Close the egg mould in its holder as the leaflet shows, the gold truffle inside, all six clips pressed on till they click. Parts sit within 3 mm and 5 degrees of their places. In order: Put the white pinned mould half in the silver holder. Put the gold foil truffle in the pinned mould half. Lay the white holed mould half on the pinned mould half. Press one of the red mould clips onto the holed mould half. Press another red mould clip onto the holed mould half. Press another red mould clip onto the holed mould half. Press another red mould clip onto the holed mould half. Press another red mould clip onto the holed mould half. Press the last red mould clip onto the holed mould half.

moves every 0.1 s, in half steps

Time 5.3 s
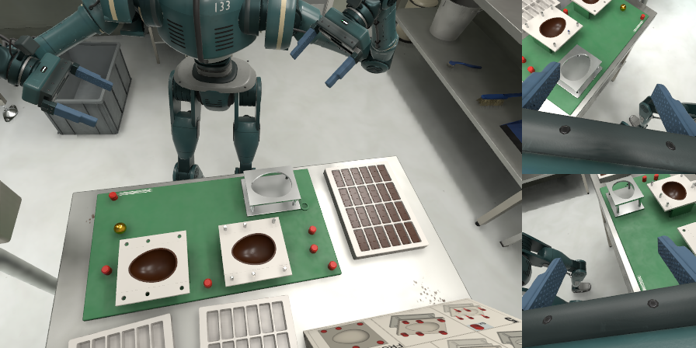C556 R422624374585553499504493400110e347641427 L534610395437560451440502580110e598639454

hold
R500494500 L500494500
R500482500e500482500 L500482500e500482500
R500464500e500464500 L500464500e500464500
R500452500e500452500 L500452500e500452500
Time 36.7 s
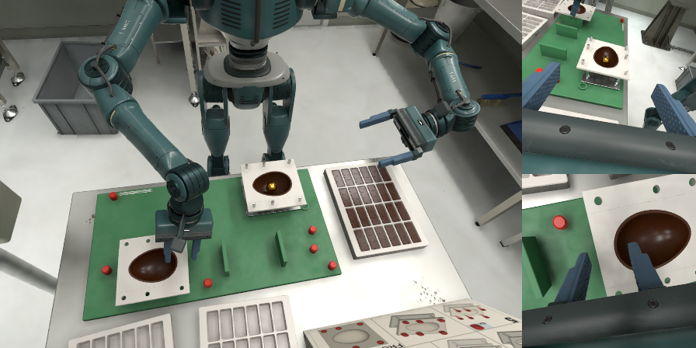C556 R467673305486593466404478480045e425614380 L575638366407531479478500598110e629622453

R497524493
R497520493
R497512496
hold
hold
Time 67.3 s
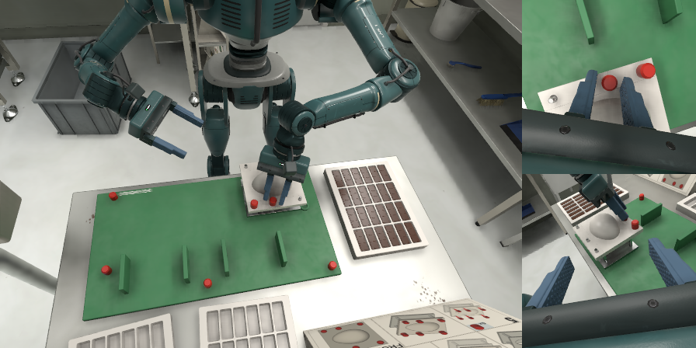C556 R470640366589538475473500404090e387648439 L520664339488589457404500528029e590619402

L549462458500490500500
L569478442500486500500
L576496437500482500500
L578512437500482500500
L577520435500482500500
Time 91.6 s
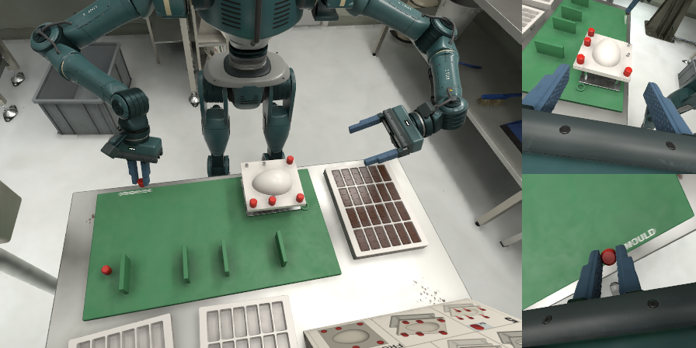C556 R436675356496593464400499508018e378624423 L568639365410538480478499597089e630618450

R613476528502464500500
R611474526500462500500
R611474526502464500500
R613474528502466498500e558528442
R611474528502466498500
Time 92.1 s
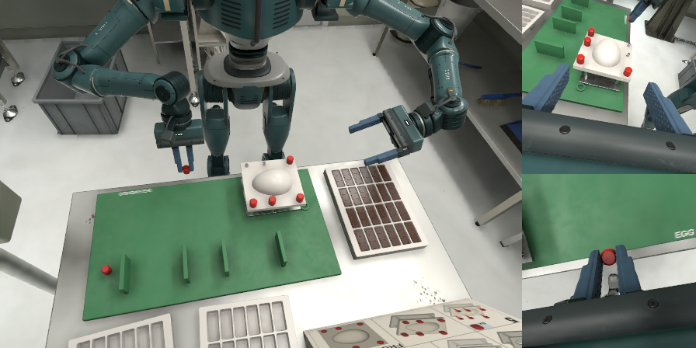C556 R462668363507594465402499479018e390634410 L568639365410538480478499597089e630618450

R611474528500462500500
R611476528500462500500
R613478530500466498500
R611482528500470498500
R611488526498472498500
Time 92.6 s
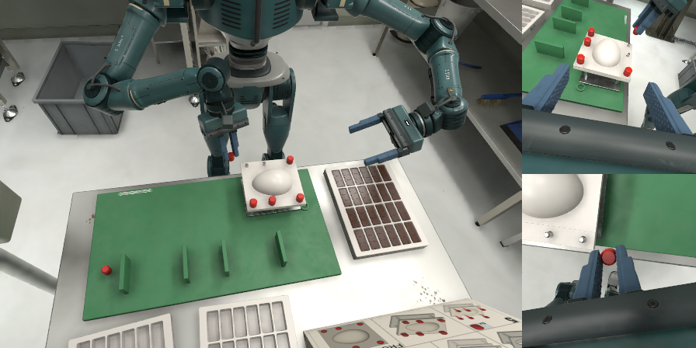C556 R491662371518593469414500450018e411638396 L568639365410538480478499597089e630618450

R604494525497472496500e575488457
R581496521497478496500e553480466
R554498514498484498500
R528500507500492498500
hold
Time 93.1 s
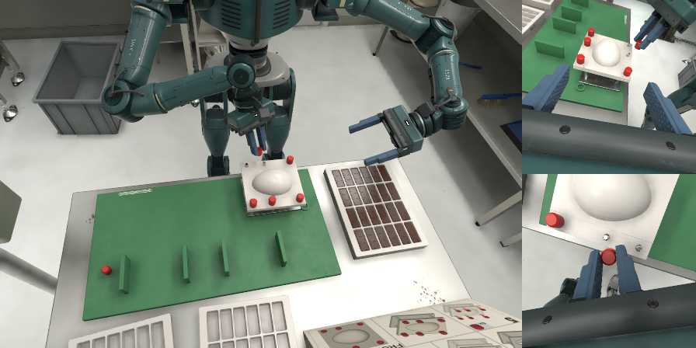C556 R510661376524592471424500435018e425636389 L568639365410538480478499597089e630618450

hold
hold
hold
R510504490
R519508480
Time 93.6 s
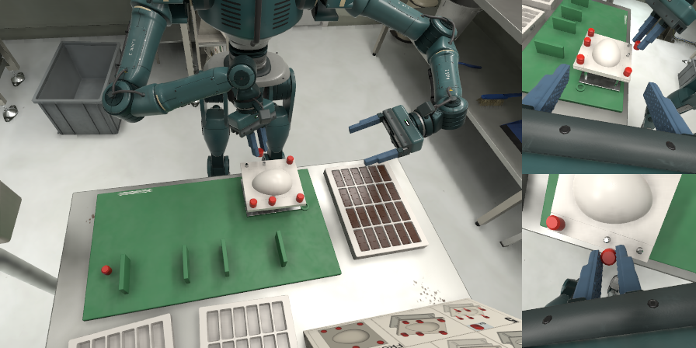C556 R511662374525592471424500435018e426637389 L567639365410538480478499597089e630618450

R520512478
R513514483
R507514493
R504514497
R502516500
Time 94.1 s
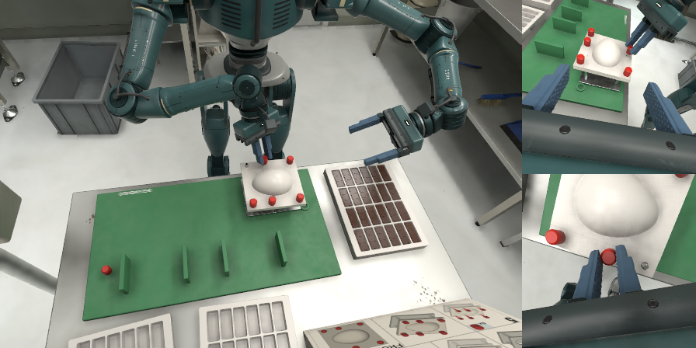C556 R514665372525592471424500435018e428637389 L568639365410538480478499597089e630618450

R500520500
R500520498
R500518498
R500514498
hold
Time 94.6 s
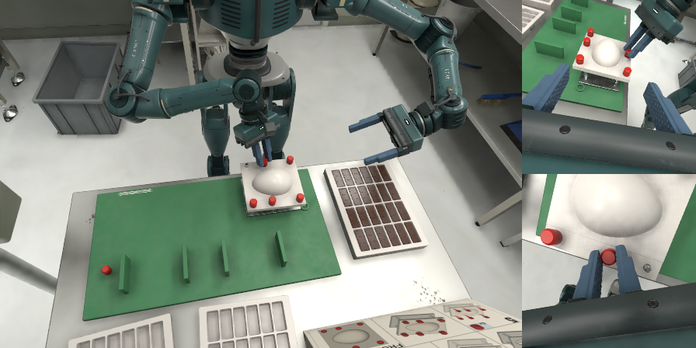C556 R514668372525592470424500435018e427638390 L567639365410538480478499597089e630618450

hold
R500502500502500502500
R500494500
R500492500
hold
hold
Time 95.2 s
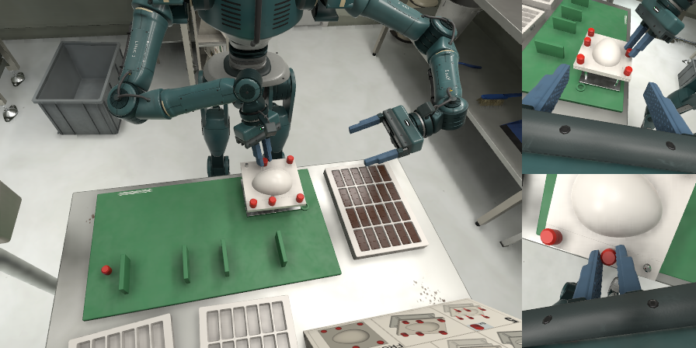C556 R514667372524593471424500435018e428638389 L568639365410538480478499597089e630618450

hold
R498502500
R498504500
R498504500
R498502502500500500515
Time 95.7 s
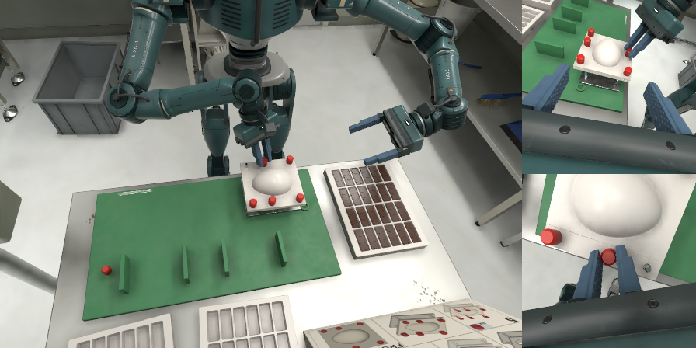C556 R513668372525592471424500435018e427638389 L568639365410538480478499597089e630618450

R498502500500500502511
hold
R500500500
hold
hold
R500480500
